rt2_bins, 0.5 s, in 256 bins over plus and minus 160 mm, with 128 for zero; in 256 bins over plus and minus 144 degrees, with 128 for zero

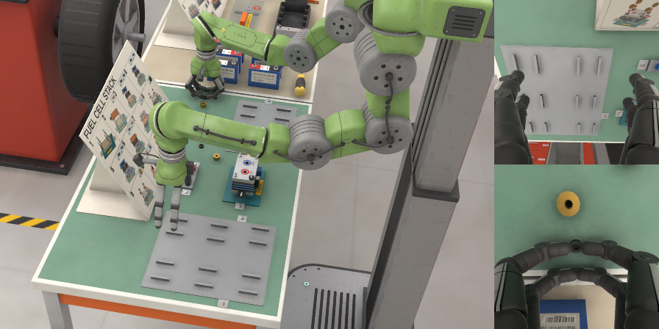R 549 -329 -6, 0 0 -100, 100 0 0, 10, tips 18 -13 130, 18 13 130, -18 6 129, -18 -6 129. L 507 270 121, 0 0 -100, 0 -100 0, 126, tips 18 74 147, 18 -74 147, -18 -74 147, -18 74 146. Base. Camera 213 1382 1296, 8 -73 -67, -99 -15 5

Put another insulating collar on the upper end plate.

0 128 128 141 128 128 128 255 128 129 128 128 127 128 128 127 128 128 129 128 128 128 128 128 128 128 0 128 128 128 128 128 128 128 128 128 128 128 128 128 128 128
